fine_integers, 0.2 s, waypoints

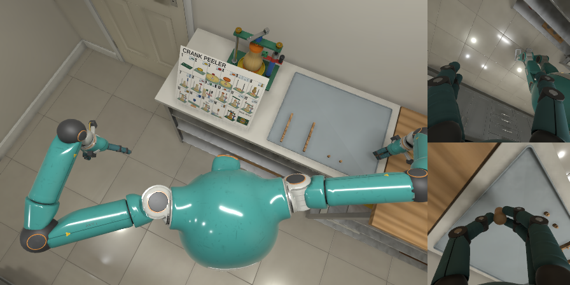R 179 -737 94, 1 0 -100, -33 94 0, 13, tips 0 -15 145, 12 14 146, -12 15 147. L 231 428 278, 0 0 -100, 0 -100 0, 126, tips 0 75 145, 12 -74 147, -12 -74 147. Base. Camera -30 52 1131, 30 -3 -95, -9 -100 0
17852,-73708,9370,-5216,30902,57,1267,0,-1543,14522,1151,1407,14632,-1151,1462,14709,23077,42833,27778,-31404,1,8,12610,0,7514,14544,1152,-7404,14655,-1152,-7404,14655,0,0,0

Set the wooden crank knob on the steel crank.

17956,-73554,9460,-5218,30917,33,32,0,-330,14076,1151,688,14385,-1152,403,14324,23176,43019,27765,-31423,1,-53,12610,0,7514,14544,1152,-7404,14655,-1152,-7404,14655,2574,3377,0
